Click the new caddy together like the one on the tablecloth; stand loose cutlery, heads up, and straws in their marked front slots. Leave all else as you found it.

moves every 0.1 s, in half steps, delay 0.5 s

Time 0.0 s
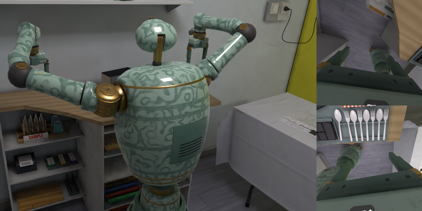C525 R561627678501600500579500562110e607572621 L367636590500600500579500562110e382604524

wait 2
R498500500500502502500
R493504503503504506500
R489506508506504509500
R484508511506506511500 L502498498
R478508514509508515500
R473508517510510518500e513516502
R468508523512512522500e513518504
R460506526515512526500e518526507
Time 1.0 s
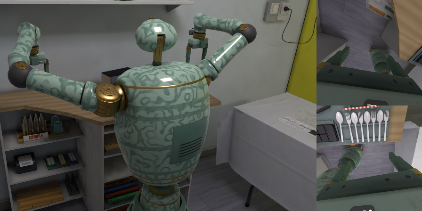C525 R560628678498600501580501560110e607573622 L367636591500600500579500562110e382604524

R455504529516514530500e520532508
R450500534519514533500
R442492540521514537500
R435482541526512540500
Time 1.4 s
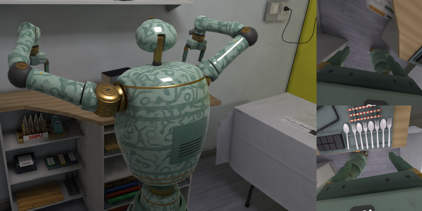C525 R554630683484598510584508554110e611577623 L367636590500600500579500562110e382604524

R427468543531512543500e518548519
R422452539533508547500e515554526
R417436532534504550500e511554526
R412420519535498556500e506554529
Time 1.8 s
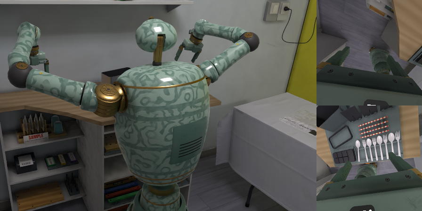C525 R542630690463589525585522547110e615585626 L367636590500600500579500562110e382604524

R413406503538492558500e502556530
R421398491539484556500
R435400488546480550500
R449408491555480540500
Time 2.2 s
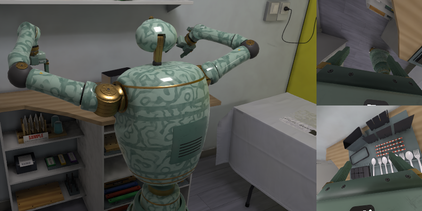C525 R525621699438564546578539549110e617596631 L367636590500600500579500562110e382604524

R462422493563480531500
R468438492569482521500
R466452484574484514500
R459462469578482512500
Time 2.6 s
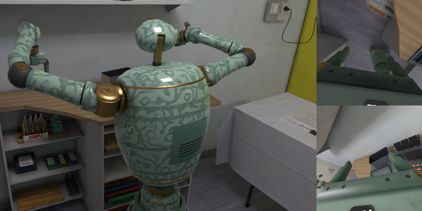C525 R508600699416519551553549569110e617607638 L367636590500600500579500562110e382604524

R452472450579480509500
R446488433580478505500e460532544
R444502419582474503500e457516541
R441520405584470500500e455508539
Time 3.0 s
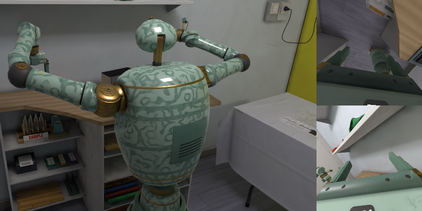C525 R500587696409481537535515593110e613617646 L367636590500600500579500562110e382604524

R442540399581468499500e452506538
R445558396580466495500e450502536
R453572395580464493500e448494535
R466582397580460491500e449488530
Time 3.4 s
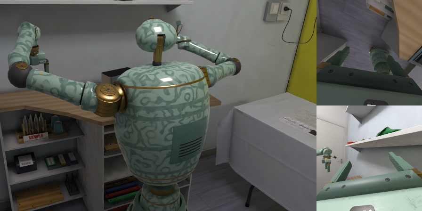C525 R488583682407463502519459589110e604624655 L367636590499600500579500562110e382604524

R479586404579458487500e450482526
R492588416577456485500e450474524
R501588433574456484500e451470522
R509588451572458480500e454464517
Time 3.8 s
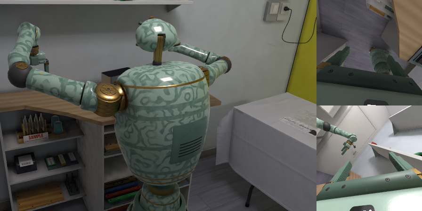C525 R476595659412477458498414550110e593624663 L367636590500600500579500562110e382604524

R517584470569462478500e460462512
R522578490565466477500e461466510
R524570508562472474500
R523560524558476475500
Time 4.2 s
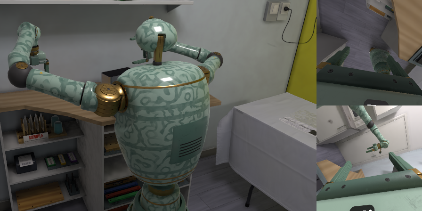C525 R474615641431519430482402491110e582619668 L367636590500600500579500562110e382604524

R523548532556478475500
R524536538552482474500
R522526543546488475500
R519518545543492478500e475470497
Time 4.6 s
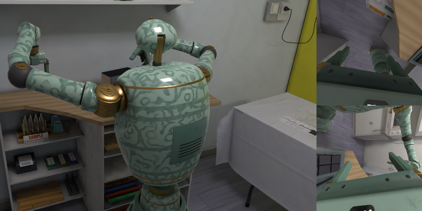C525 R478632638456563436476423441110e573611671 L367636590500600500579500562110e382605524

R519510543539494480500e479474496
R518502539535494481500e483474495
R515498536530496484500e480474494
R510496531526498487500e487478494
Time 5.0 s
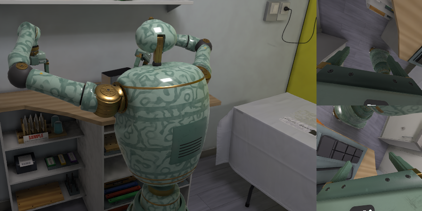C525 R483641646478589461475456414110e567602670 L367636590500600500579500562110e382605524

R509494525522500490500e489480494
R508492519517500493500e491486496
R507494513511500494500
R505496507507500497500
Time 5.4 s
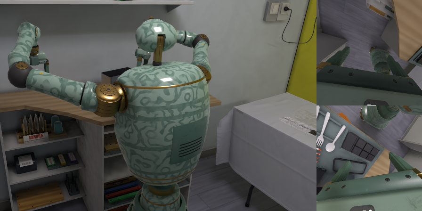C525 R487642655493599485475484405110e562597669 L367636590500600500579500562110e382604524

R503498504
hold
hold
B500499501
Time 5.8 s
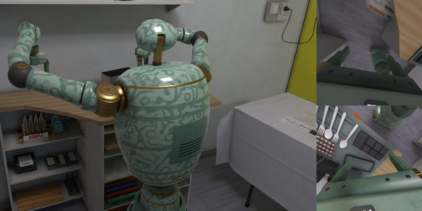C525 R488641660499600498475498403110e560594668 L367636590500600500579500562110e382604524

B499496506
B497489514
B495481524
B493474533
B492468541
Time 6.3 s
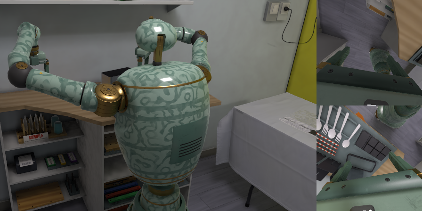C525 R488641661500600500475500403110e560593668 L367636590500600500579500562110e382604524

B491462549
B490457555
B489453560
B488449564
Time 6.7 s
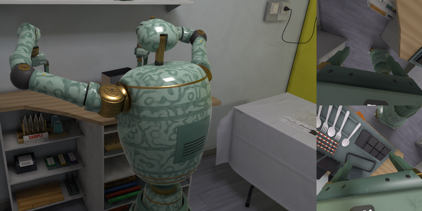C525 R487641661500600500480500402110e559593674 L370636584500600500575500566110e391604518

B488447568
B488446569
B488446568
B488448566
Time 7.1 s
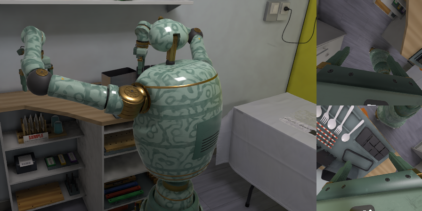C525 R485641663500600500495500400110e554593687 L382636569500600500564500577110e413604506

B489450564
B490453560
B490457555
B491463548
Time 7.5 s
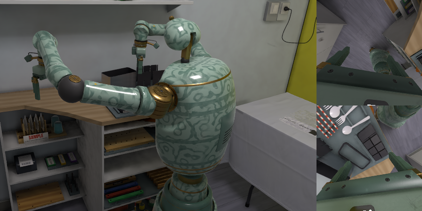C525 R482641665500600500516500401110e544593703 L401636552500600500547500588110e445604496

B492469540
B494475532
B495482523
B497490513
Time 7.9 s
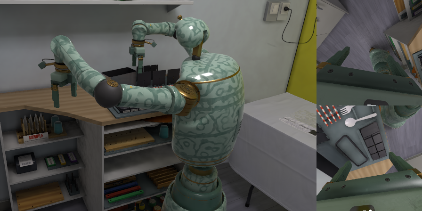C525 R479641666500600500535500406110e533593715 L420636539500600500529500596110e473604493

hold
hold
hold
hold
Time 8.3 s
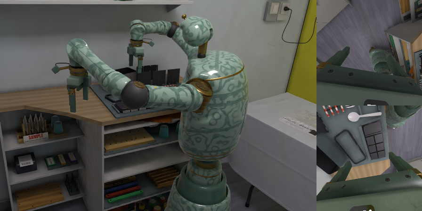C525 R477641667500600500545500411110e526593720 L433636534500600500518500598110e489604493

hold
hold
hold
L501512504503502506500
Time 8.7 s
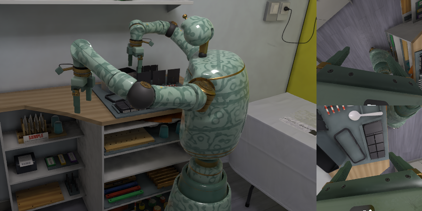C525 R477641666500600500547500411110e525593721 L435636533500600500516500599110e490604494

L500526510506506511500
L499542515508510519500
L500552520511514526500
L501556524514516528500e522570467
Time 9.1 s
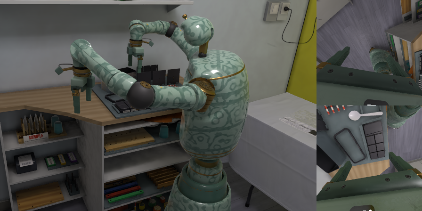C525 R477641667500600500546500411110e525593721 L435636533500600500517500599110e490604494

L501554524516516528500e521592473
L498554521516516530500e526606479
L498552519514516532500e533604483
L499546518514514532500e540594486
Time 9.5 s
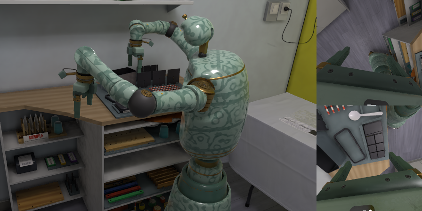C525 R477641667500600500546500411110e525593721 L435645536486599506524498597110e493613488

L501544518514514530500e545584489
L499542516514516530500e551572488
L499538515514516530500e555562487
L501534514514516530500e557556489
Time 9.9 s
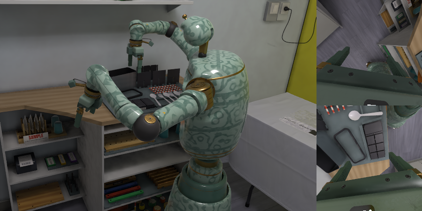C525 R477641667500600500546500411110e525593721 L434655541468593518536494593110e497629484

L501530516514516530500e557566501
L501528516514516530500e556576514
L500526512514514528500e553574522
L502520508510510520500e542554518
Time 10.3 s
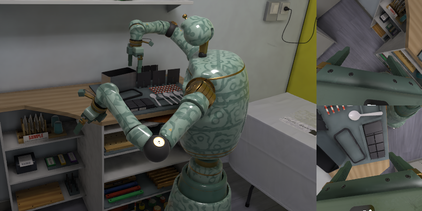C525 R477641667500600500546500411110e525593721 L434665546449579534550495587110e510650481

L501514506507506513500
L501506504503504507500
hold
L502500500
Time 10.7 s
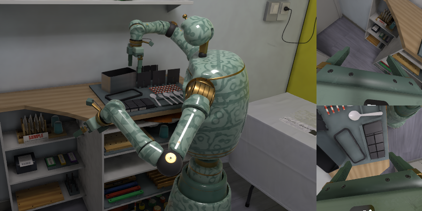C525 R477641667500600500546500411110e525593721 L433671549438562549561498579110e522665483

hold
R500500502
R495504515500498500500
R486510533500496500500
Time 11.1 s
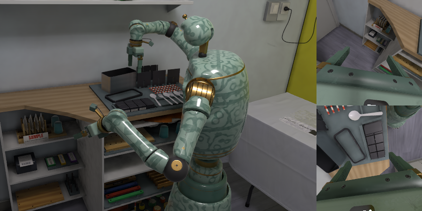C525 R477641667500600500546500411110e525593721 L434672550436556553564500577110e525670485

R476518558500494500500
R467526580500490500500
R461530591500488500500
R459530595502488502500
R459530595502488502500
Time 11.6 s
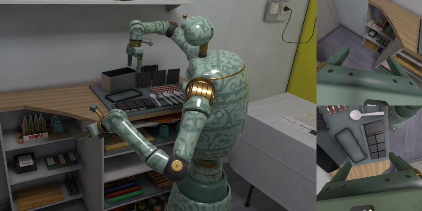C525 R476642669500600500547500412110e526593721 L434673550436556553564500577110e525670485

R459530595500488500500
R460532597500488500500
R459532595502488502500
R461528591502488502500
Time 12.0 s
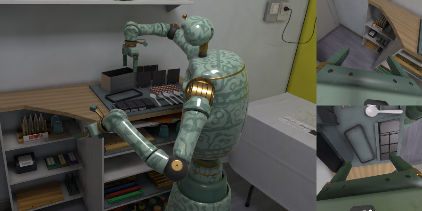C525 R467648689500600500555500416110e530598726 L434672550436556553564500577110e525670485

R464528586502490502500
R470522567502492502500
R480514545502494502500
R490506522
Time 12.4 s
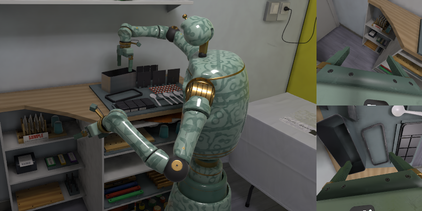C525 R459655707501600499561499421110e529601727 L434672550436556553564500577110e525670485

hold
R500498500
R500498500500500500500
hold
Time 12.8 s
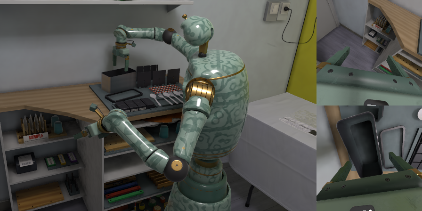C525 R452661725500600500567500426110e524605725 L433673550436556553564500577110e525670485

hold
hold
hold
R500518498
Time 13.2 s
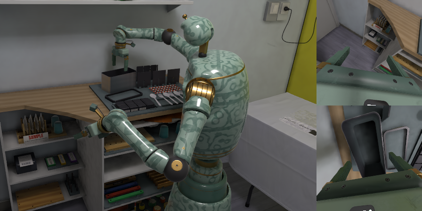C525 R451661726500600500567500426110e524605724 L434672550436556553564500577110e525670485

R500538498
R500558500
R500570500
R500578500
R500574500
R502560500
